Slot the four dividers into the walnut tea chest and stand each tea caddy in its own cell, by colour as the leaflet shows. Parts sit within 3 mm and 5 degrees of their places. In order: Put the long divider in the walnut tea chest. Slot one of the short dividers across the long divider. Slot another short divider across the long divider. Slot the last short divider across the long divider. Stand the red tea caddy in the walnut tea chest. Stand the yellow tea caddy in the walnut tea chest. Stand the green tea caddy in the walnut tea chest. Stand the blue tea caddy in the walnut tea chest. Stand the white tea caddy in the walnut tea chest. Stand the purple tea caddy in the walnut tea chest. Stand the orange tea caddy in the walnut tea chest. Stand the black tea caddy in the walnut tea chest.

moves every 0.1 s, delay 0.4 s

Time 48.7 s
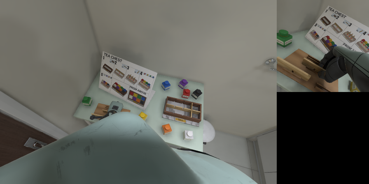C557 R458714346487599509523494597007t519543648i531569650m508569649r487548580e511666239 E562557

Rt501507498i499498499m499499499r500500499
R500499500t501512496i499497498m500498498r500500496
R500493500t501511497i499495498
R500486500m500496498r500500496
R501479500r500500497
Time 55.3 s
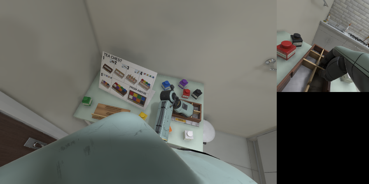C557 R575712348509599514595496470001t519546648i531565650m508566649r487551567e517664262 E562557

R500501499t500499500i500501500m500501500
Rm500501500
Rt500499500i500501500m500501500
Ri500502500m500502500
Rt500495500i500505500m500505500r500500501
Ri500506500m500505500r500498506
Rt500497500r500497508
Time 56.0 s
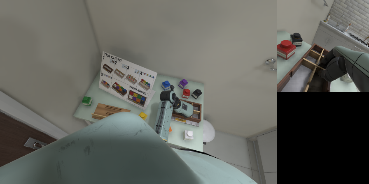C557 R575713347509599513595496470004t520544649i531566650m508567650r487551567e517664262 E562557

R500498501i500502500r500497508
R500489500r500499506
R499479500r500500504
R494470499500498500500
R486465499500495500500
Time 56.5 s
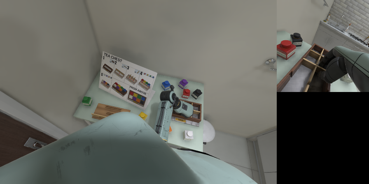C557 R575713347509599513595496470014t520539649i531573650m509573650r487549573e517664262 E562557

R474470498500491500500r500500501
R463479498499488500500
R456489497499485500500
R452495497500483500500
R450500496500482500500
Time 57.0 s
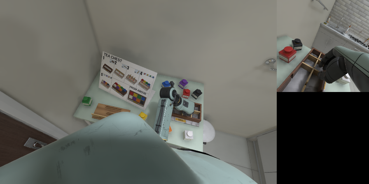C557 R572700347508599514596496474014t520539649i531573650m509573650r487548579e517664261 E562557

R449503496500482500500
R448505496500482501500
R447506497499481501500
R446506497499481501500
R446506497500481501500
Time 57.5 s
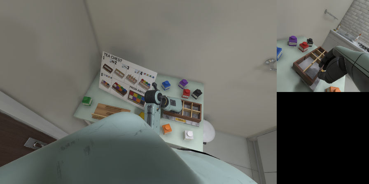C557 R549694346505599516600494502014t520539649i531573650m509573650r487548580e512666250 E562557

R446506496500481501500
R446506496500481501500
R447506497500481501500
R447506497500480501500
R446506497500480501500
